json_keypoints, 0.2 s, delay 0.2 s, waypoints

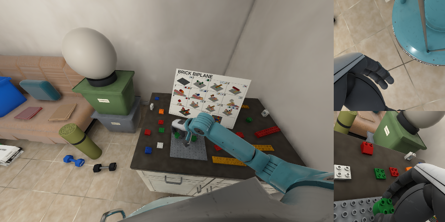R 407 -155 966, 1 0 -100, 91 42 1, 25, tips 15 27 124, 21 67 125, 4 67 125. L -75 280 557, -69 6 -72, -73 -3 69, 52, tips 15 -13 124, 21 -80 125, 4 -80 125. Base. Head -14 47. Camera 108 -20 1500, 66 -17 -73, -25 -97 0
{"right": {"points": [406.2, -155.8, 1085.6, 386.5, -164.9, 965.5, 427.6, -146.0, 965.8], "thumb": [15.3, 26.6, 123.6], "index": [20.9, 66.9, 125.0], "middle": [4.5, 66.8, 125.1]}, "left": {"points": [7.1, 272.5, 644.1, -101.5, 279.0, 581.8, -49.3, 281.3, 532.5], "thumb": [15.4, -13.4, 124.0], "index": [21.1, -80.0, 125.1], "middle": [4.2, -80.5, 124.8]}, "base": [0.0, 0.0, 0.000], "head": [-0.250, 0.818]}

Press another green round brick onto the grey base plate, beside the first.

{"right": {"points": [335.5, -212.2, 1083.3, 321.3, -218.6, 963.3, 349.4, -206.2, 963.2], "thumb": [16.2, 36.9, 121.0], "index": [21.0, 59.2, 123.3], "middle": [3.9, 63.7, 124.2]}, "left": {"points": [7.1, 272.6, 644.0, -101.1, 278.6, 581.2, -48.7, 281.0, 532.2], "thumb": [14.8, -13.2, 123.7], "index": [21.1, -80.2, 125.1], "middle": [4.3, -80.6, 124.8]}, "base": [-0.7, -0.3, 0.000]}
